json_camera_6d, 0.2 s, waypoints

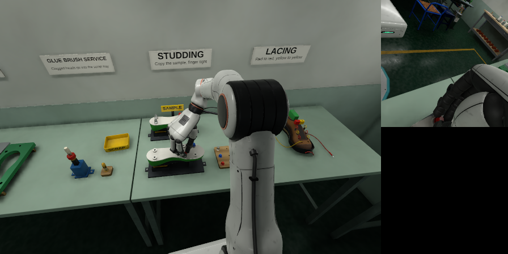R -25 110 799, 0 74 67, -76 43 -48, 4, tips 21 53 177, 33 78 178, 9 79 178, -14 59 86, -30 57 78. Base. Camera 761, 0 -75 -67
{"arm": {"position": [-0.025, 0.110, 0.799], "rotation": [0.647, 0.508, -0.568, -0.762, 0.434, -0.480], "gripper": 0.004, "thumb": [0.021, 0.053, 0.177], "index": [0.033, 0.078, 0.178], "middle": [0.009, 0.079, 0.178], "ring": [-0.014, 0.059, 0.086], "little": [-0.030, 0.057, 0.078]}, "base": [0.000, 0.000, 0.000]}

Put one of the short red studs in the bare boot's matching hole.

{"arm": {"position": [-0.025, 0.111, 0.799], "rotation": [0.571, 0.546, -0.613, -0.821, 0.383, -0.423], "gripper": 0.000, "thumb": [0.021, 0.061, 0.175], "index": [0.033, 0.074, 0.177], "middle": [0.009, 0.073, 0.176], "ring": [-0.014, 0.059, 0.085], "little": [-0.030, 0.057, 0.077]}, "base": [0.000, 0.000, 0.000]}
